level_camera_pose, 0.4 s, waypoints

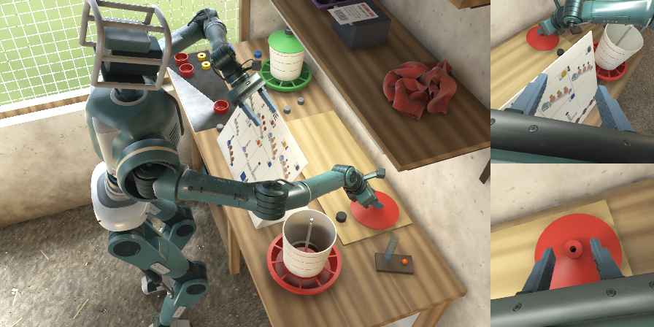R 433 1267 989, 63 75 19, 29 0 -96, 50. L 76 1026 1111, 61 62 -50, -64 0 -77, 68. Base. Camera 1346, 1 75 67, 100 -2 0
R608817497563575519529500404050 L519756528561562450436500423068 B500500500

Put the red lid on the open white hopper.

R611821498563575519529500404050 L519756528560562449436500423067
